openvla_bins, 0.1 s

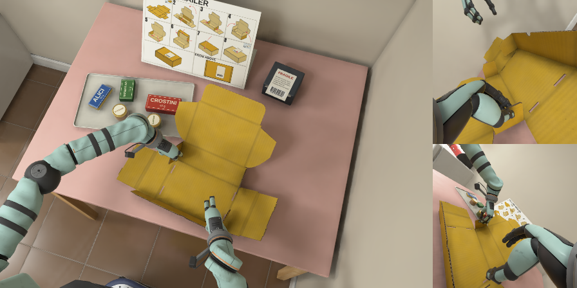R -16 204 1125, -5 5 100, -13 -99 4, 56, tips 13 5 105, 18 74 105, 3 73 105. L -146 43 1310, 5 26 96, -93 -35 14, 0, tips 13 -32 103, 17 -41 104, 2 -43 105. Base. Camera 2080, 0 -38 -93

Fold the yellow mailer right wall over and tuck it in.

128 128 128 128 128 128 177 128 128 128 128 128 128 128 128 128 128 128 128 128 128 128 0 128 128 128 128 128 128 128 128 128 128 128 128
